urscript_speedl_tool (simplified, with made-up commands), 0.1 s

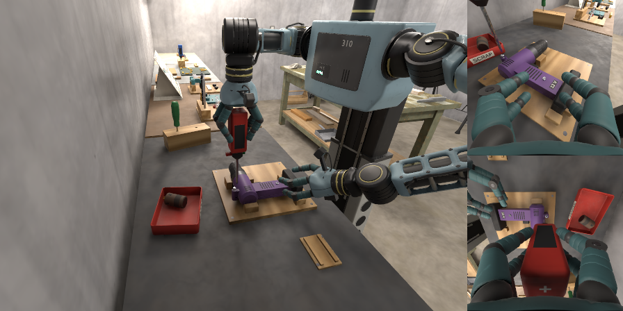R 13 254 559, 0 100 3, -97 1 -26, 32, tips 19 -24 129, 19 24 130, -19 25 130, -19 -26 130. L 168 398 561, -62 44 65, 71 -6 71, 48, tips 19 32 131, 19 -32 131, -19 -32 131, -19 32 131. Base. Camera 489, 1 49 87, 100 -1 0

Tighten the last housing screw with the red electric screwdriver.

right: speedl(in_tool([0.000, 0.000, 0.000, 0.00, 0.00, 0.00]), a=5)
right: rq_move(214)
right: set_thumb([0.000, 0.000, 0.000])
right: set_index([0.000, 0.000, 0.000])
right: set_middle([0.000, 0.000, 0.000])
right: set_ring([0.000, 0.000, 0.000])
left: speedl(in_tool([0.000, 0.000, 0.000, 0.00, 0.00, 0.00]), a=5)
left: rq_move(147)
left: set_thumb([0.000, 0.000, 0.000])
left: set_index([0.000, 0.000, 0.000])
left: set_middle([0.000, 0.000, 0.000])
left: set_ring([0.000, 0.009, 0.009])
set_base([0.000, 0.000, 0.00])
